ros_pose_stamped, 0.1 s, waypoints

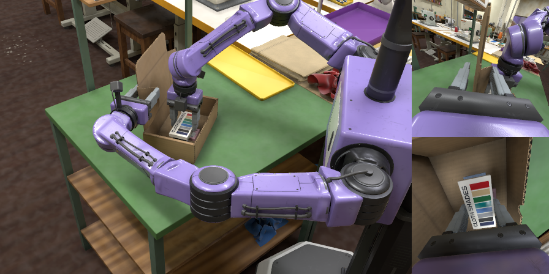R 543 -102 47, 1 0 -100, -100 5 -1, 57. L 633 -38 185, -5 -100 -6, -100 5 3, 46. Base. Camera 226 894 884, 18 -74 -65, -96 -26 3
right_pose: {position: {x: 0.5431, y: -0.1016, z: 0.0469}, orientation: {x: -0.691, y: 0.723, z: -0.002, w: 0.005}}
right_gripper: {position: 0.0570}
left_pose: {position: {x: 0.6328, y: -0.0382, z: 0.1853}, orientation: {x: 0.509, y: -0.522, z: 0.464, w: 0.503}}
left_gripper: {position: 0.0465}
base: {forward: 0.0000, left: 0.0000, turn_left: 0.000}

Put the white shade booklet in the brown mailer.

right_pose: {position: {x: 0.5436, y: -0.1044, z: 0.0781}, orientation: {x: -0.688, y: 0.726, z: -0.002, w: 0.001}}
right_gripper: {position: 0.0940}
left_pose: {position: {x: 0.6343, y: -0.0385, z: 0.1843}, orientation: {x: 0.508, y: -0.522, z: 0.464, w: 0.504}}
left_gripper: {position: 0.0021}
